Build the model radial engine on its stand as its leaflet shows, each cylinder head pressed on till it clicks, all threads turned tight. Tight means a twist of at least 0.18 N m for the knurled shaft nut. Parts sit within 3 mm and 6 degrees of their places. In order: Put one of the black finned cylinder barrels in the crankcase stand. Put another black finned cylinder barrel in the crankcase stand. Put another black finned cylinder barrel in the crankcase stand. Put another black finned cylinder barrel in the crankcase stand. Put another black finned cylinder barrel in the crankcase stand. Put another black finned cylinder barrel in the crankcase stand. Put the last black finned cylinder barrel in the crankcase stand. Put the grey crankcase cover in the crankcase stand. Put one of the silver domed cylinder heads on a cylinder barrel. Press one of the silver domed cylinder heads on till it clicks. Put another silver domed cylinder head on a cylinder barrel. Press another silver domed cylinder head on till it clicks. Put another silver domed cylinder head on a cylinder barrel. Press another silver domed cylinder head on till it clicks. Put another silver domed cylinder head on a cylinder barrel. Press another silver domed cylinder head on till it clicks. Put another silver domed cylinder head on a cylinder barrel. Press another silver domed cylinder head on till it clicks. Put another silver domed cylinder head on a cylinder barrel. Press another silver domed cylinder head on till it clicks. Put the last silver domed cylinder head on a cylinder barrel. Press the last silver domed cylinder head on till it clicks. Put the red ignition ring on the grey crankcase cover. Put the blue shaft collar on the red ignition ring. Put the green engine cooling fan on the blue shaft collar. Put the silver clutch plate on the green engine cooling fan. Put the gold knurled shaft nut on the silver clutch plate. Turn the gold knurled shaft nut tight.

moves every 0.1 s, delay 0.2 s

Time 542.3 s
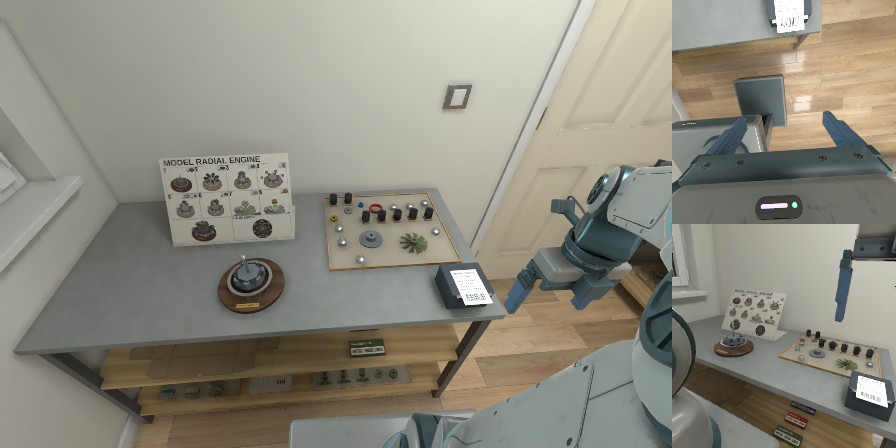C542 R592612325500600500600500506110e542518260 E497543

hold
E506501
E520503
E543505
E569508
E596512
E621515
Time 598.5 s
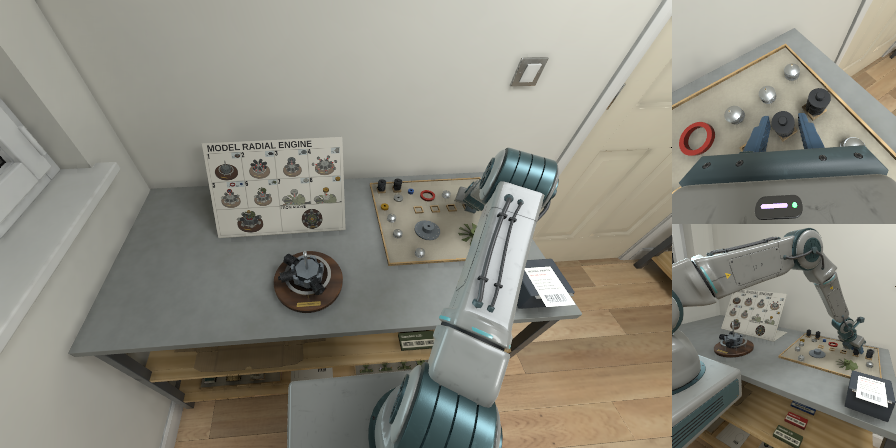C547 R623683446531571563590500456028e577579351 E495548

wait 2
R500498500
R500494500
R499484499
R497476497499501500500
R489470491495505503500
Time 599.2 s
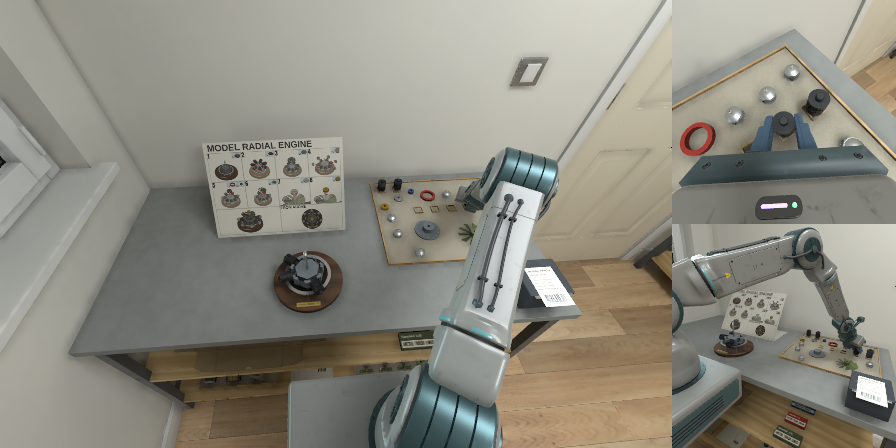C547 R623682446531571563590500456028e577578351 E495548

R479471484490509505500
R468475476486513508500
R460481470484516510500
R454488465483517512500
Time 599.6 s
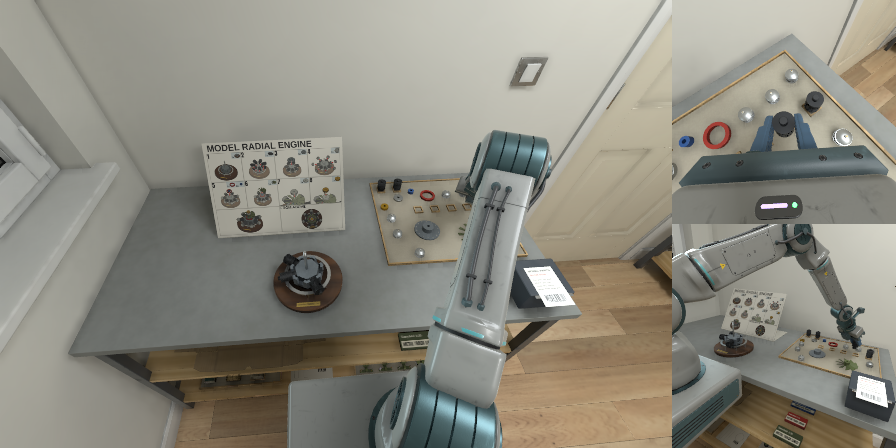C547 R618671443532576557587500451028e566568351 E495548

R449494463484517513500
R447499461485517513500
R445501461485516514500
R444502462486516515500
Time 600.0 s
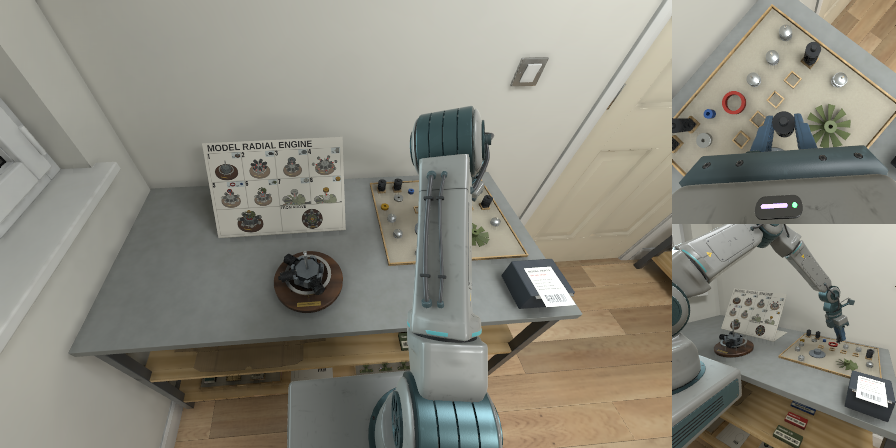C547 R600665430528590532574501433028e542560351 E495548

R444502462487516516500
R443502462488515516500
R442501462489515517500
R442501463490515518500
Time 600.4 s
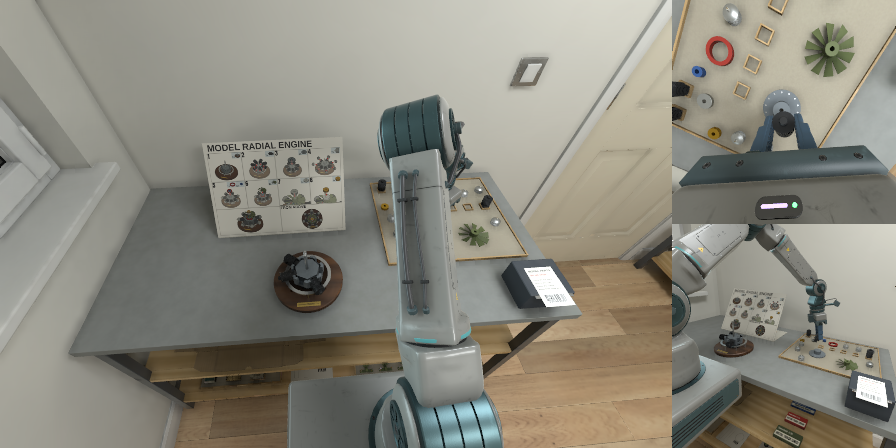C547 R577666414513599510557501418028e530555348 E495548

R442500464491515518500
R442500465492515518500
R441499465493515519500
R441499465494515520500e501485486
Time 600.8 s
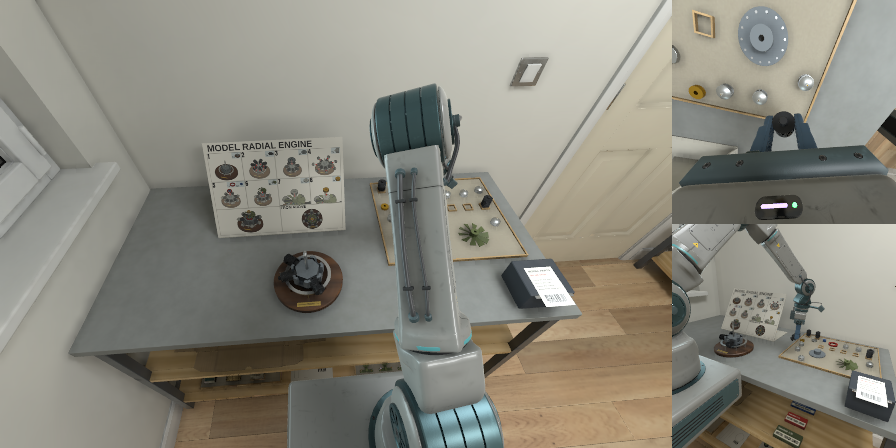C547 R554666400490599496538501408028e527549343 E495548

R442498466495515520500
R441498467496515520500
R442498468498516519500
R445500469499515519500
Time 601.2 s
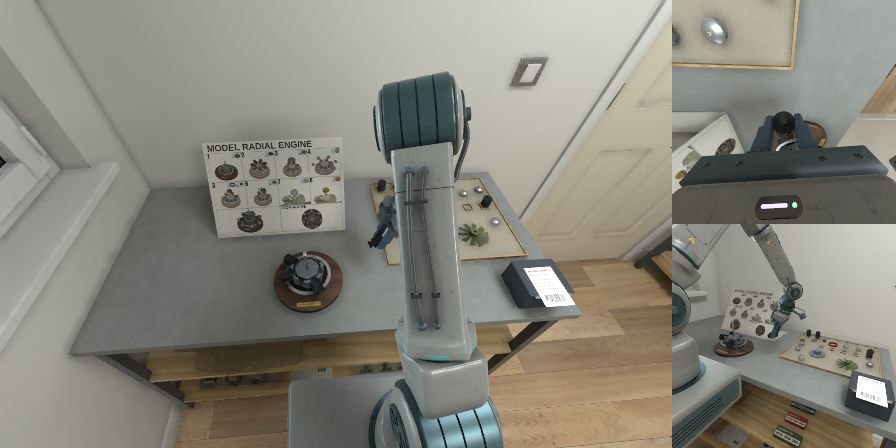C547 R530665386463593494517500402028e527543337 E495548

R449503472499514518500
R459508477500512516500
R467511482501510513500
R478511488501507509500
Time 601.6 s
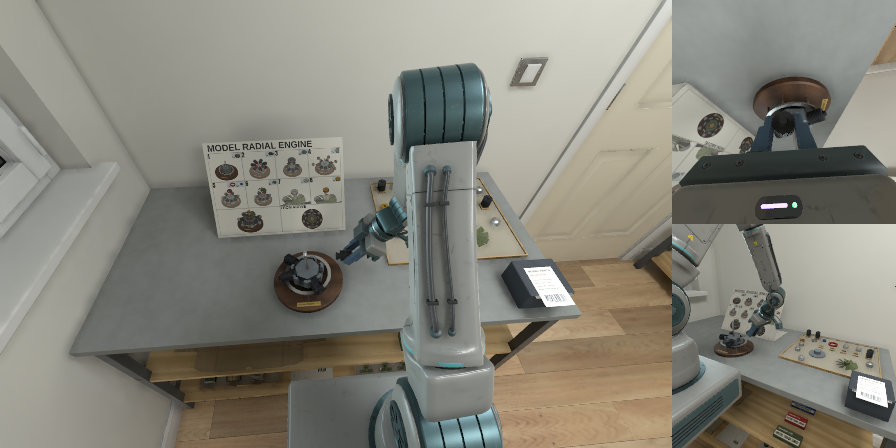C547 R508665374440580503496500400028e530539333 E495548

R487509493501504505500
R494505497500502503500
hold
hold
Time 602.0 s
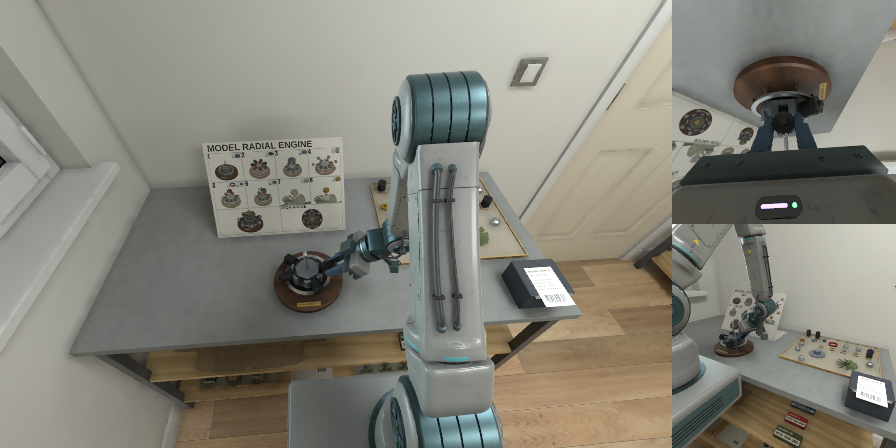C547 R498670368431572510485500401028e532542337 E495548

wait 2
R501501500
R501502501
R501504501500499499500
R500505501
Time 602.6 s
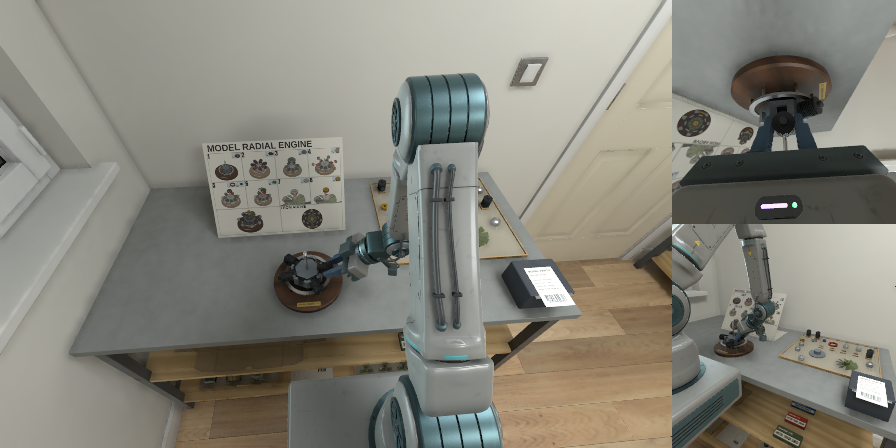C547 R497670368430571511485500401028e532543337 E495548

R500506501e496505505
R501506501e496505505
R501505501
R500505501
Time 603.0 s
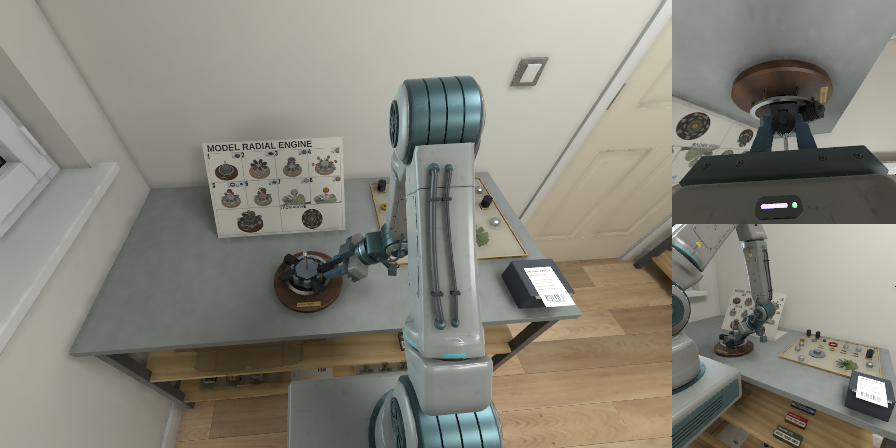C547 R497672368431571510485500401028e531545339 E495548

R500506500
R500506500
R500506500
R500506500
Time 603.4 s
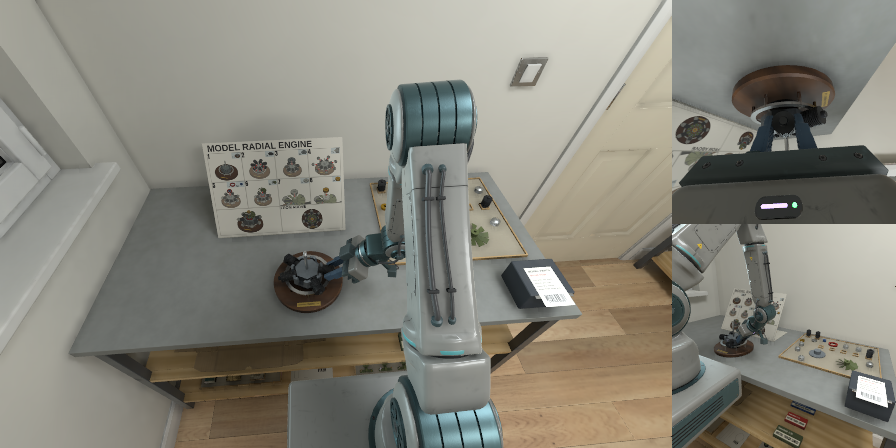C547 R497675368431571510486500401028e531547341 E495548

R500506500
R500504500
R500503500
hold
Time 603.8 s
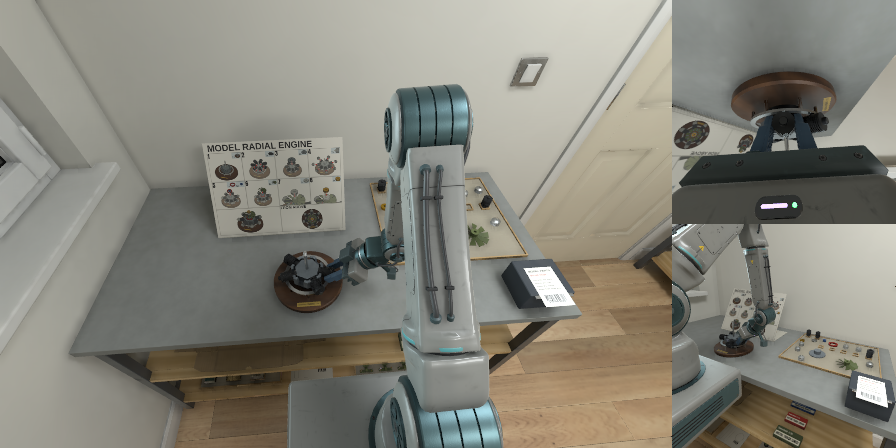C547 R497677368431571510486500401028e531549343 E495548

hold
R500500500500500500510
R500500500500500500509
hold
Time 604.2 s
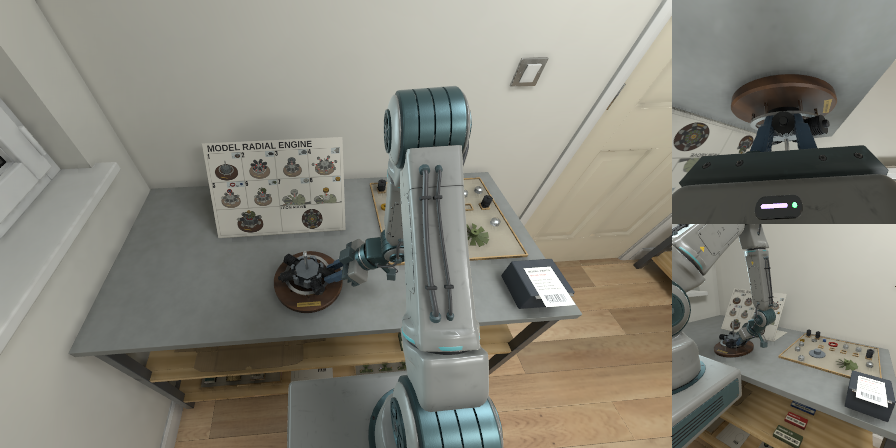C547 R497678369431571510486500401028e531549343 E495548

hold
hold
R501497500
R502493500
R508486501500499498500
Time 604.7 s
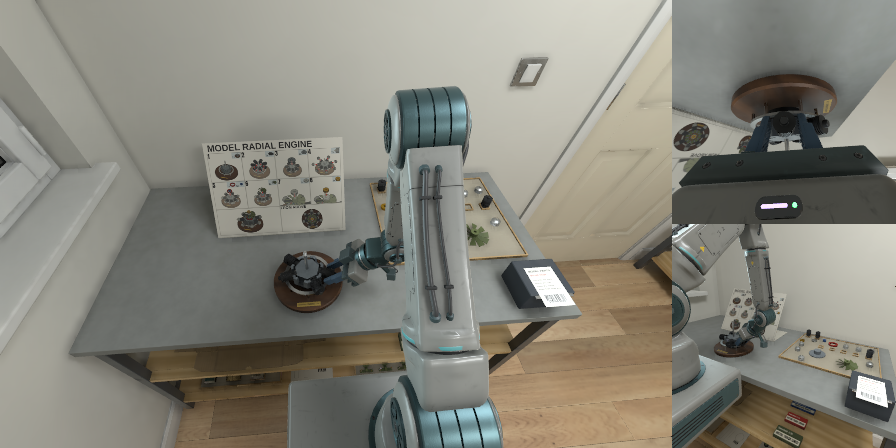C547 R497678369431571510486500401037e531549343 E495548

R515479502499497496504
R526480508499492491500
R540486515499487484500
R551494522500485479500
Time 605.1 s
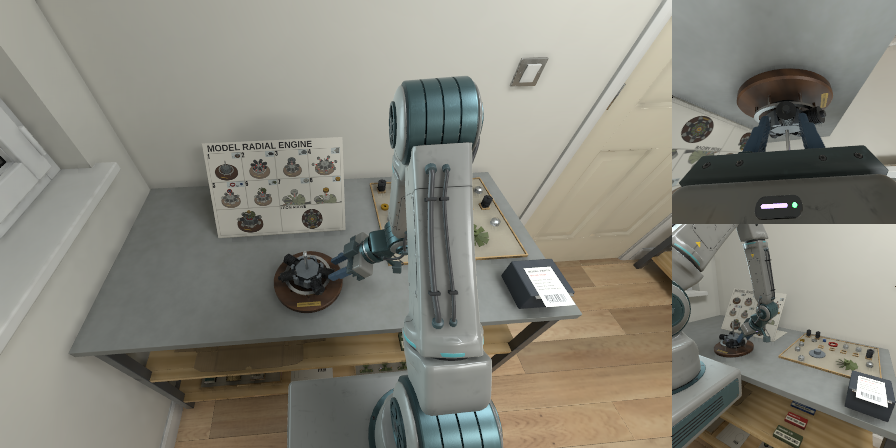C547 R502671369433574508488500401041e532545339 E495548

R557498527501484478500
R561502530501485479500
R563503531502485479500e490513512
R563503531504485480500e491514513
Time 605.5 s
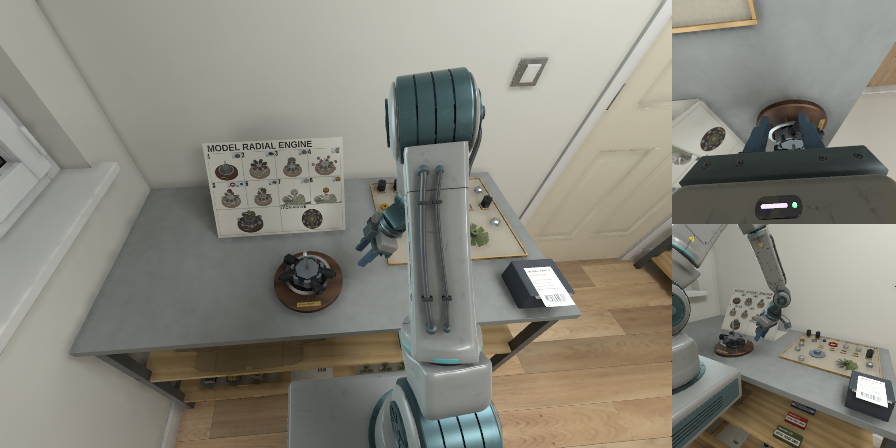C547 R523669379455589496510500401041e529541335 E495548

R562502532505485481500
R563502533506486481500
R563502534507486481500
R563501534508485482500
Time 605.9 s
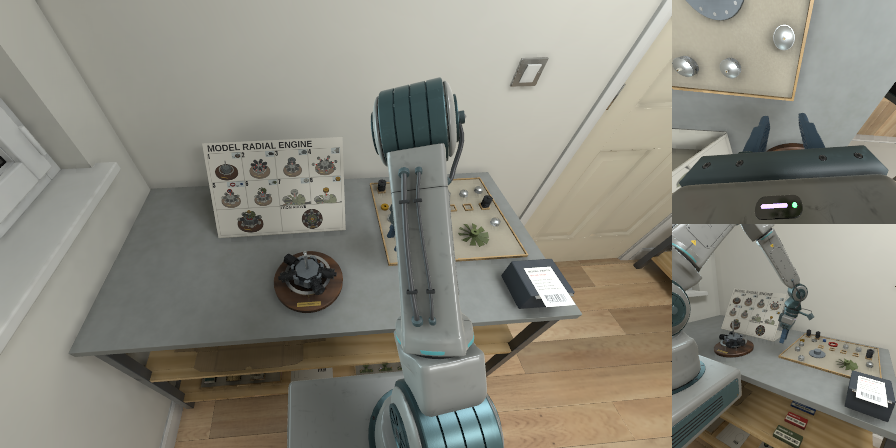C547 R548669391482598494531500405041e527547341 E495548

R563501534509485482500
R563501535510485483500
R562500535511486483500
R561500536511486484500
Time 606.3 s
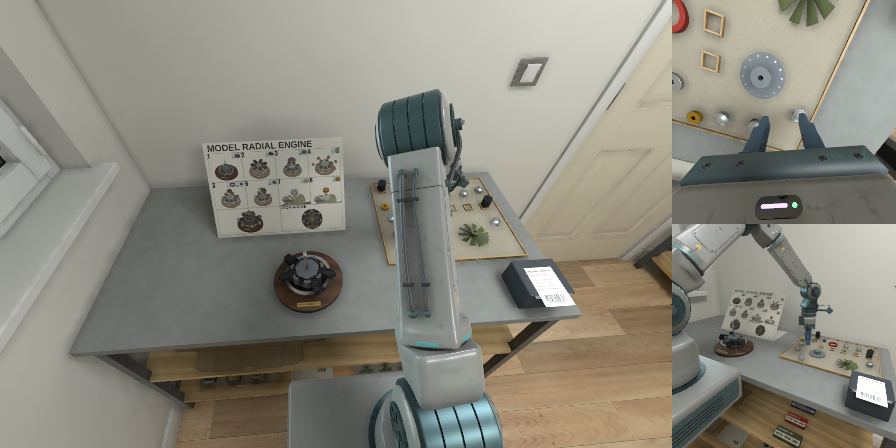C547 R574670405508600504549500413041e529553346 E495548

R561499536512485484500
R561499536513485485500
R561498536515485486500
R559499536515485487500
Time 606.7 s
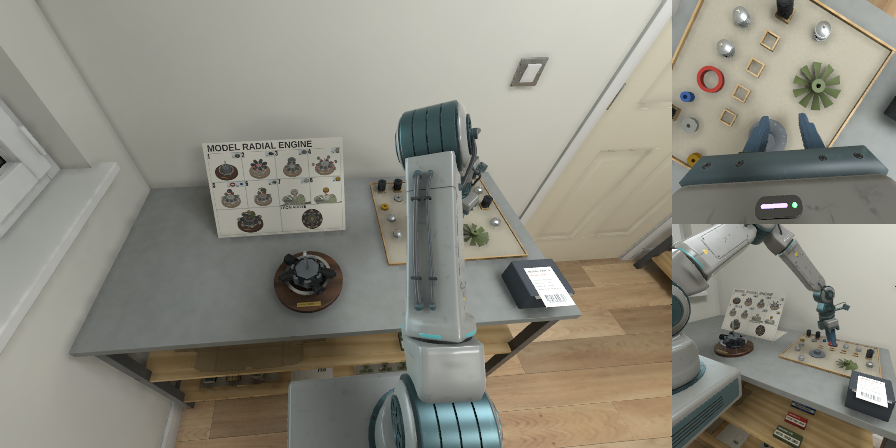C547 R599669419527594523566499425041e538558350 E495548

R557500536515485488500
R550504532514486489500
R543507527514488491500
R531508520511491493500
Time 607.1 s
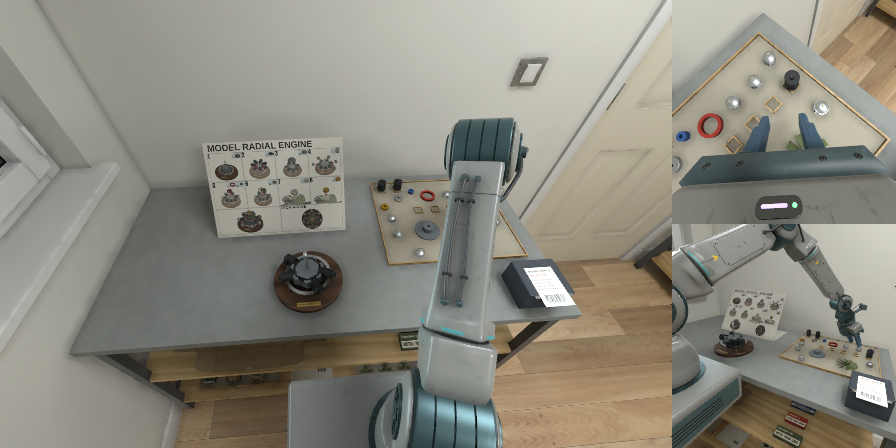C547 R625669435535580549581500442041e564566350 E495548

R520507513508494495500
R509504508
R504502503502498499500
R501500500501499500500
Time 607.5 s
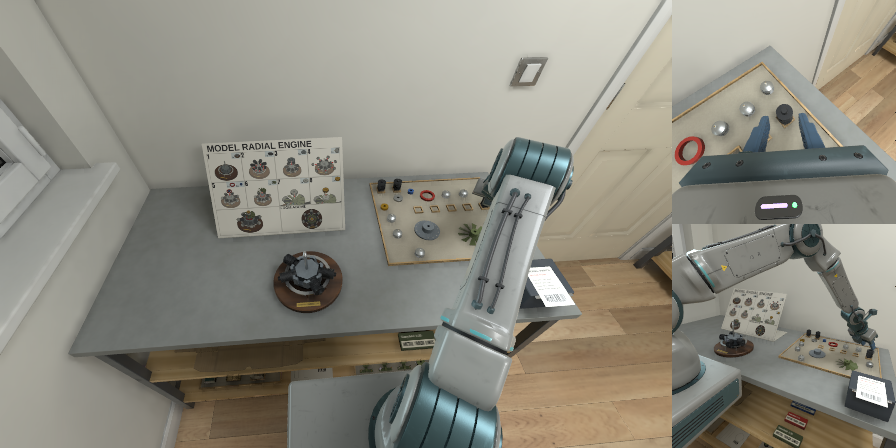C547 R634672441536571560586499449041e577571348 E495548

R500501499
hold
hold
hold
R501504501
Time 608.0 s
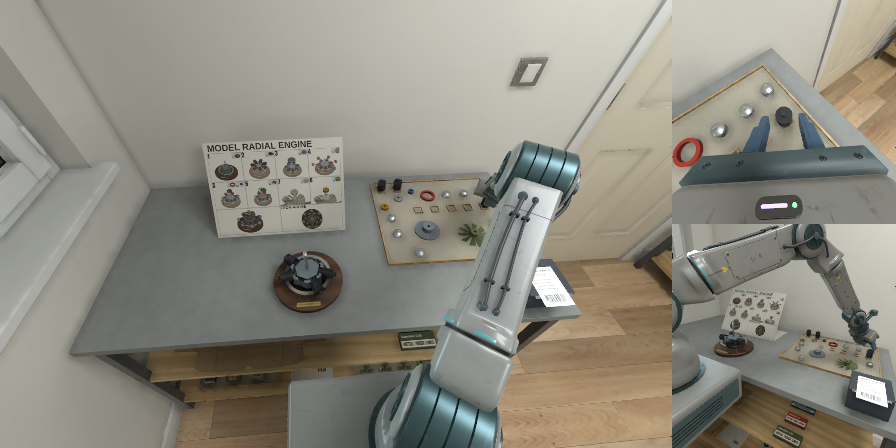C547 R634672441535571561587500450041e580572347 E495548

R502508504
R504515508
R506518510
R506519510
R505516509
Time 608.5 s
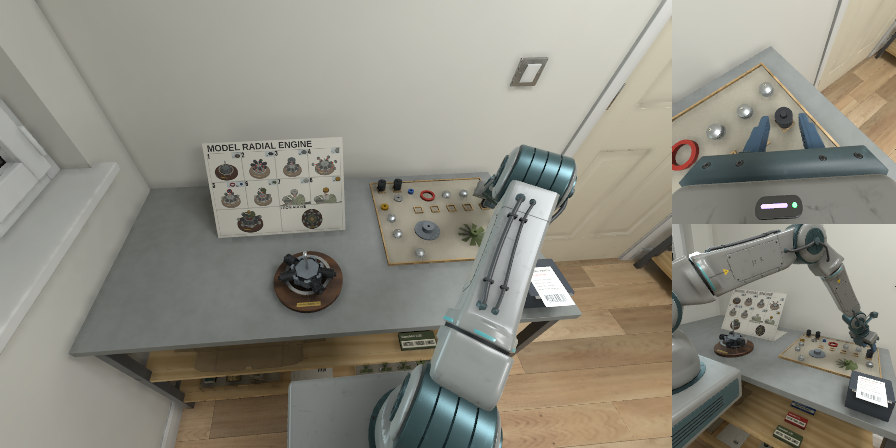C547 R635675443535571561587500450041e581576348 E495548

R503511506
R501507504
hold
R500501501
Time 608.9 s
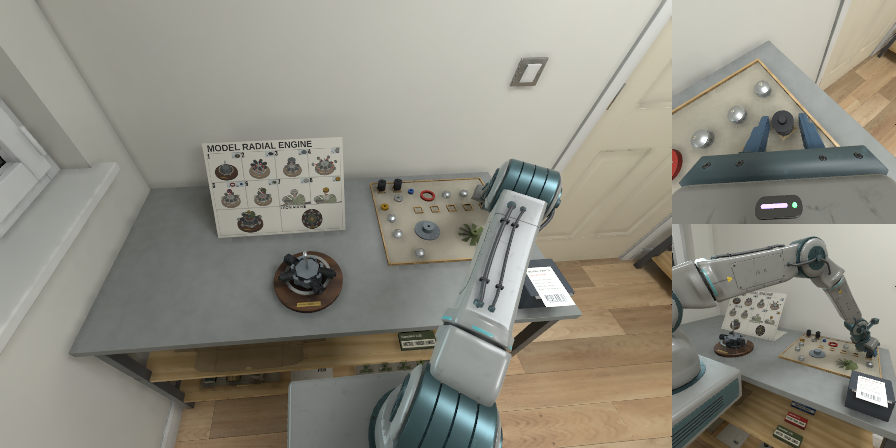C547 R637682446535571561587500450041e582584351 E495548

hold
R500500500500500500460
hold
hold
